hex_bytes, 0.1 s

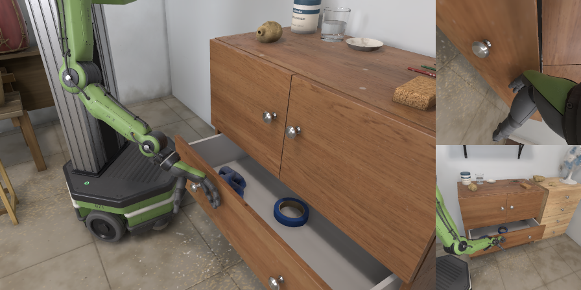R -65 656 711, 14 73 -67, 95 9 30, 96, tips 15 -12 123, 21 104 125, 2 100 127, -12 107 122. Camera 759, 0 53 85, 100 0 0

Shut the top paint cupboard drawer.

8169007C08098397F10008008008008008008008068117FA800800800
